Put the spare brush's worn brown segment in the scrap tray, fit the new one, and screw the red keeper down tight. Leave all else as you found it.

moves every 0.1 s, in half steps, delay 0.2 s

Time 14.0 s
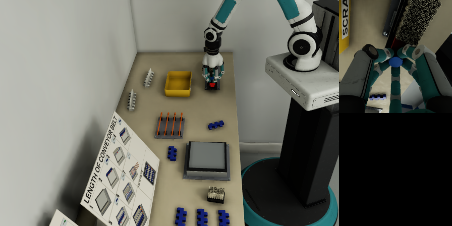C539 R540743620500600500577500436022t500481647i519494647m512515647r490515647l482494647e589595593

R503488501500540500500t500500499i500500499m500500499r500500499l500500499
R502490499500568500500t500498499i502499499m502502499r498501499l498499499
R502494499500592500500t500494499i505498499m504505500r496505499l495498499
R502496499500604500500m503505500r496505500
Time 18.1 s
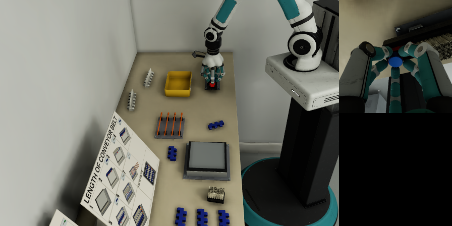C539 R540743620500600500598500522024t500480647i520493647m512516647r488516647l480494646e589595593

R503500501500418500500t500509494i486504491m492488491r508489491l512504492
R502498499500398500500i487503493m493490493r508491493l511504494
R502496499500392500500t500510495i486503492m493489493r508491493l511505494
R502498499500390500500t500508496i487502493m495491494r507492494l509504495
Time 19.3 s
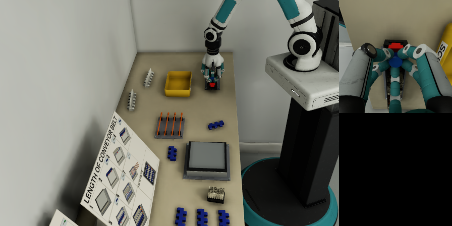C539 R540743620500600501432500573020t500482645i518495645m511515645r489514645l483495645e588595593

R503496498500392500500t500511494i483502490m492486491r510488491l513504492
R503496498500392500500
R503496498500392500500
R503496498500392500500
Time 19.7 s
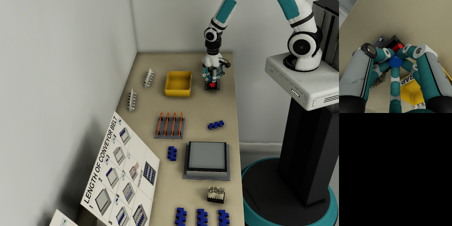C539 R540743620500600500400500502020t500482645i518494645m511515645r489514645l483494644e589595593

R503496498499390498500
R503496498499390498500
R503494498500392500500
R504494499498392501500
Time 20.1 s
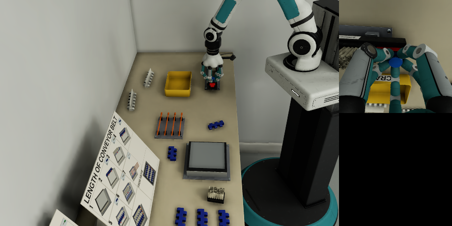C539 R540743620500600500429500430020t500481645i518494645m511515645r489514645l483494644e589595593

R504494499500392500500
R504494499500392500500
R504494499500392500500
R504494499500392500500
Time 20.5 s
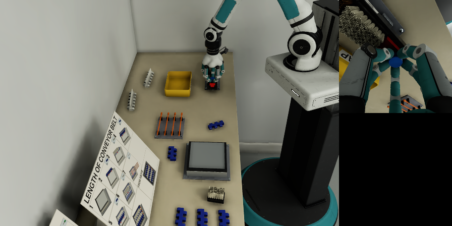C539 R540743620500600500500500400020t500481645i518494645m511515645r489514645l483494644e589595593

R504494499500394500500
R503494501500414500500
R503494501500440500500i483502491m493486492r510489492l513505493
R503494501500468500500
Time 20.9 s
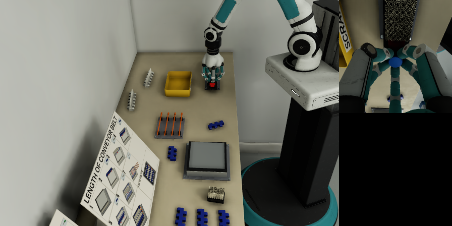C539 R540743620500600500567500426020t500481645i518494645m511514645r489514645l483494644e589595593

R503494501500488500500
hold
hold
Rt500507496i489501494m496492495r506493495l508503496
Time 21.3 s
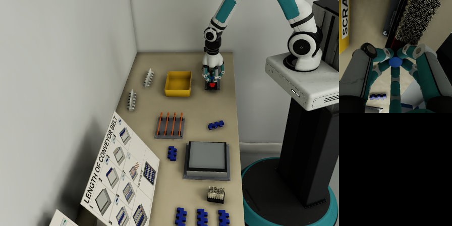C539 R540743620500600500577500437021t500481645i518494645m511514645r489514645l483494645e589595593

Rt500501499i498500499m499499499r501499499l501501499
R503494501500502500500t500499500i501500500m500501500r500501500l499500500
R503492501500506500500r500501500
R503490501500520500500t500499500i501500500m501500500r500501500
R502490499500538500500m501500500r499500500l500500499
R502492499500568500500t500498499i502499499m502502499r499501499l498499499
R502494499500592500500
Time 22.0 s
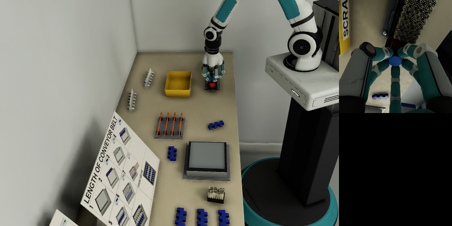C539 R540742620500600500570500429025t500479646i520493646m512516646r488516646l480494645e590594592

R503498501500604500500t500498500i502499500m501503500r498502500l498499500
R503498501500608500500t500498501i503499501m501503501r498503501l498499501
R502498499500608500500r498503502l498499502
R502498499500608500500t500498501i502500501m501502501l497499502
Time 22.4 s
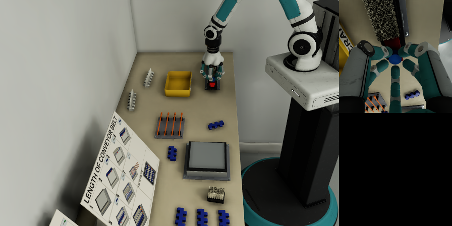C539 R540741620500600500511500401029t500477645i521493645m513518645r487517645l479493645e590594592

R502500499500606500500r499502501
R502500499500606500500i501500501m501501501
R502498499500608500500
R501498502500608500500
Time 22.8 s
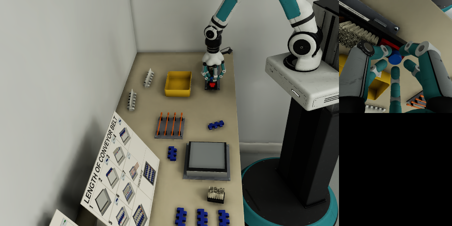C539 R540741620500600500437500422033t500475646i523492646m514520646r485520647l476492646e590594592

R501498502500606500500
R502500499500606500500
R502498499500608500500
R502498499498608501500
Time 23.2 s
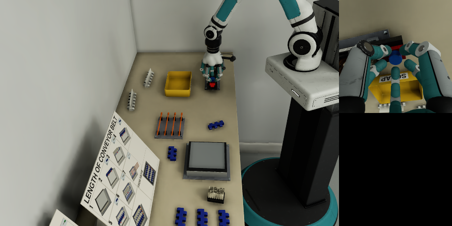C539 R540741620500600500401500490034t500475646i524492647m515520647r485520647l476492646e590594592

R501498502498608501500
R503500501500608500500
R502500499500606500500
R502498499500606500500
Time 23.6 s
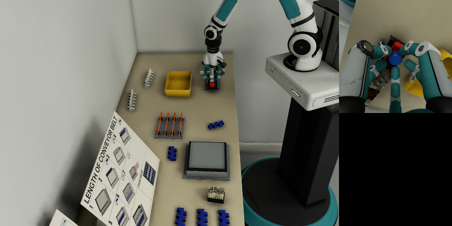C539 R540741620500600500423500564034t500475646i524492647m515520647r485520647l476492646e590594592

R500498500500608500500
R501498502500608500500
R503498501500606500500
R502498499500606500500
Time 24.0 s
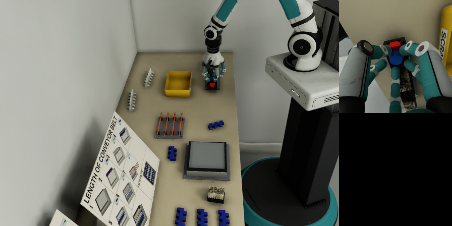C539 R540741620500600500492500600034t500475646i524492647m515520647r485520647l476492646e590594592

R502500499500608500500
R502500499500608500500
R501498502500606500500
R500500500500590500500
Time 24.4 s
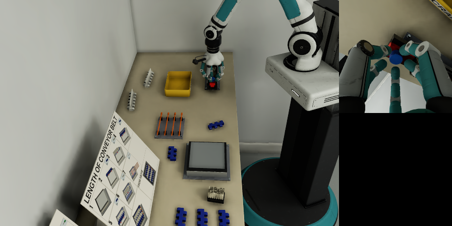C539 R541741620500600500565500576034t500475646i524492647m515520647r485520647l476492646e590594592

R502504499500570500500
R502508499500544500500
R503510501500522500500
R501506502501508502500
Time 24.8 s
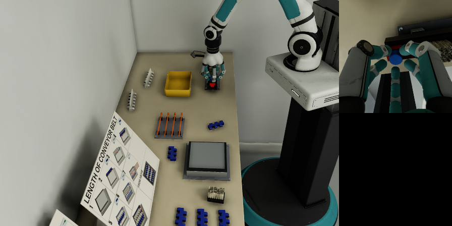C539 R540742620500600500597500526034t500475646i524492647m515520647r485520647l476492646e589594593

hold
R502498499
hold
Ri499500500m499499500r501499500l501500500
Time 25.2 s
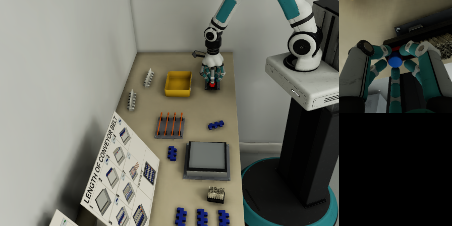C539 R540743620500600500598500520034t500475646i524492647m515520647r485520647l476492646e589595593

Rt500504500i496502500m497496500r503496500l504501500
Rt500507500i492503500m495494500r505493500l507502500
R502498499500494500500t500510500i490503500m497496500r503496500l510503500
R502498499500486500500t500504501i494502500m497495500r503495500l505502500
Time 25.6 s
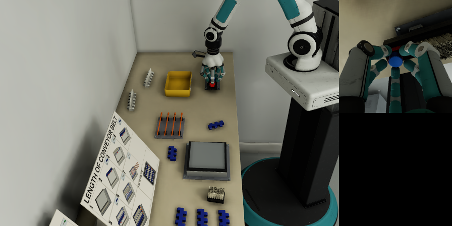C539 R540743620500600500598500520027t500478646i521493647m513518647r487517647l479493647e589595593

R502500499500456500500t500499500i500500499m500499500r501499500
R503500501500418500500t500505497i491502495m495492496r505493496l507502496
R503500501500398500500t500511494i483504490m491487491r510488491l514505491
R502500499500392500500t500515491i477506486m488482487r513483487l519507487
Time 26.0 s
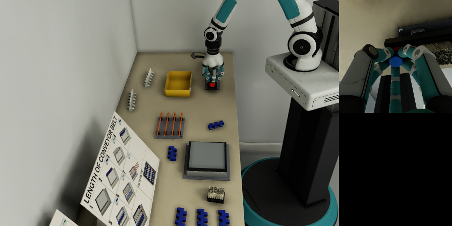C539 R540743620500600500591500542023t500480647i520495648m511516648r489515648l482494648e589595593

R502498499500392500500t500514492i478506487r512484488
R502498499500392500500l518507489
R502496499500392500500i479505488
R502496499500390500500
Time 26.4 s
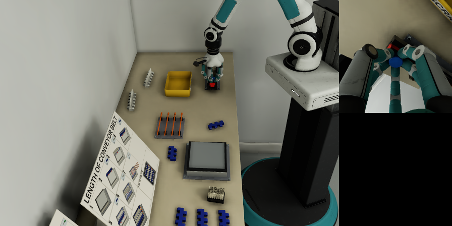C539 R540743620500600500524500597020t500482646i518495647m510515647r489514646l484494646e589595593

R502496499500390500500
R502496499500392500500
R502496499500392500500
R502496499500392500500
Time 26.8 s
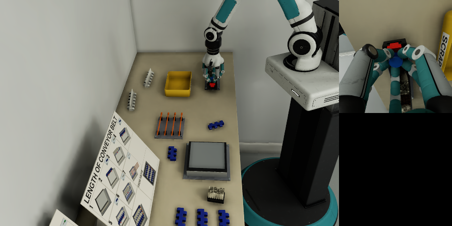C539 R540743620500600500447500585020t500482646i518495647m510515647r489514646l484494646e589595593

R502496499500392500500
R503496498500392500500i479504488r513485489
R503496498500392500500
R503496498500392500500
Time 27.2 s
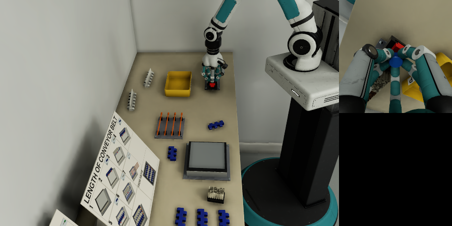C539 R540743620500600500402500522020t500482646i518495647m510515647r489514646l483494646e589595593

R503496498500392500500
R503496498500392500500
R503496498500392500500
R503496498500392500500
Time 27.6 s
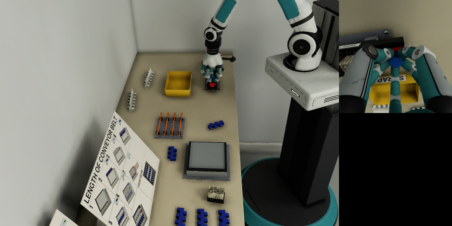C539 R540743620500600500416500446020t500482646i518495647m510515647r489514646l483494646e589595593

R503496498500390500500
R503496498500390500500i479503488m490482488r514485488
R503496498500392500500
R503496498500392500500
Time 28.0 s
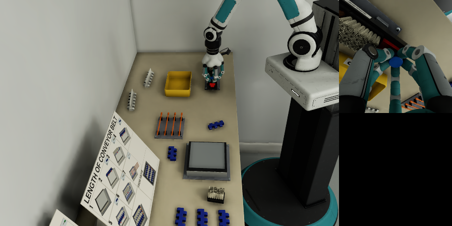C539 R540743620500600500481500402020t500482646i518495647m510515647r489514646l483494646e589595593

R504496499501392502500
R504494499501394502500
R504494499500414500500
R504496499500440500500
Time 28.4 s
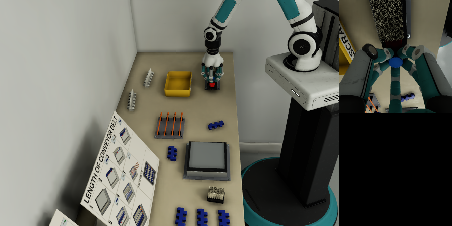C539 R540743620500600500556500417020t500482646i518494647m511515646r490514646l483494646e589595593

R503496501500468500500
R503496501500488500500
hold
hold
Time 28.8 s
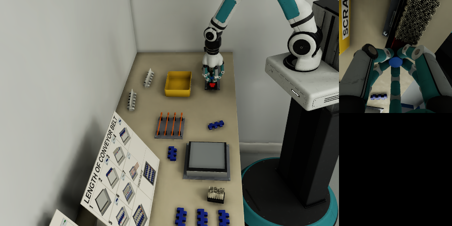C539 R540743620500600500577500437020t500482646i518494647m511515646r490514646l483494646e589595593

Rt500508496i487503494m494489494r508491494l511505494
Rt500501499i498500499m499498499r501498499l502501499
R503494501500502500500t500499500i501500500m500501500r500501500l499500500
R503492501500506500500m500501500r500501500
R503492501500520500500t500500499i500500499m500501499r500501499l500500499
R503490501500540500500t500499499i501500499m501500499l500500499
R502492499500568500500t500496499i504499499m503503499r498503499l497499499
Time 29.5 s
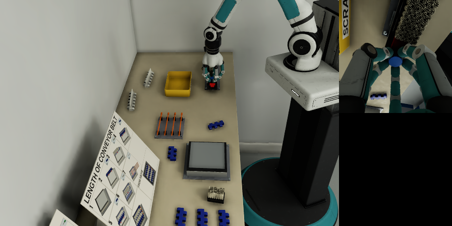C539 R540742620500600500575500434024t500480647i520494647m511516647r489516647l481494647e589594593

R502494499500592500500t500494500i505498500m503504500r496505500l494498499
R502498499500604500500t500496500
R503498501500608500500t500499501l497499501
R503498501500608500500r499501500l499500501
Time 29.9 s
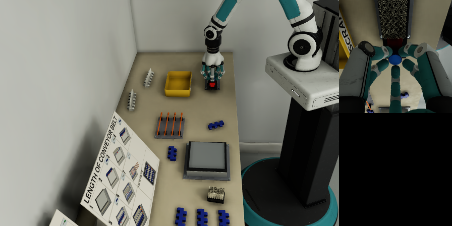C539 R540741620500600500530500405032t500475646i523493646m514519646r486519646l478493646e590594592

R502498499500606500500
R502500499500606500500
R500500500500608500500
R500498500500608500500
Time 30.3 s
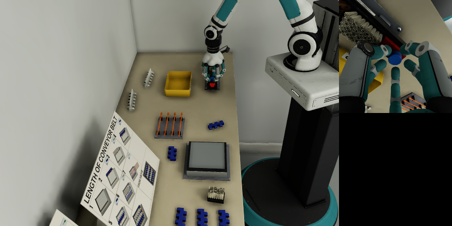C539 R541741620500600500454500411035t500475647i525492647m515520646r485521646l475492647e590594592

R502498499500608500500
R503498501500606500500
R503498501500606500500
R500498500500608500500
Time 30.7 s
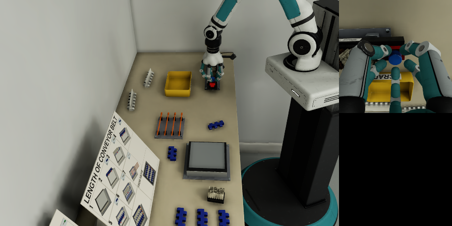C539 R540741620500600500404500471034t500475647i525492647m515520646r485521646l475492647e590594592

R502500499500608500500
R502500499500606500500
R503498501498606501500
R501498502498608501500
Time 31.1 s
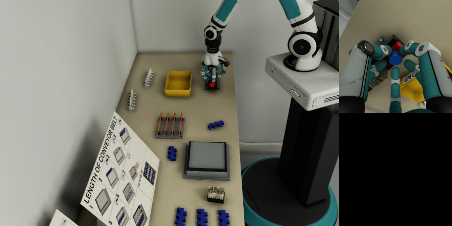C539 R541741620500600500412500548034t500475647i525492647m515520646r485521646l475492647e590594592

R501498502500608500500
R502500499500608500500
R502498499500606500500
R502498499500606500500
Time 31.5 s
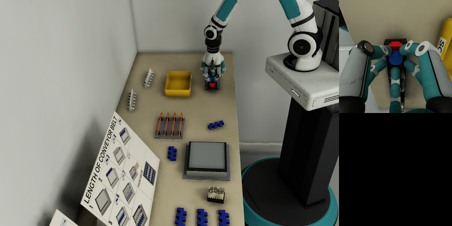C539 R540741620500600500472500596034t500475647i525492647m515520646r485521646l475492647e590594592

R500498500500608500500
R502500499500608500500
R503500501500606500500
R503498501500606500500
